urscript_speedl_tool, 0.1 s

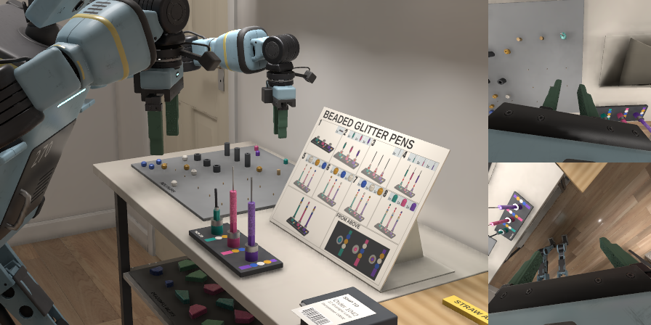R -132 321 1177, 0 100 0, -11 0 -99, 110. L 90 472 1790, 0 100 -1, 23 -1 -97, 32. Base. Camera 1454, 0 30 96, 100 0 0

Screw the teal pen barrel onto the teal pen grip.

speedl(in_tool([0.000, 0.000, 0.000, 0.00, 0.00, 0.00]), a=5) # right
rq_move(0) # right
speedl(in_tool([0.165, -0.054, 0.026, 0.04, -0.01, -0.51]), a=5) # left
rq_move(181) # left
set_base([0.000, 0.000, 0.00])
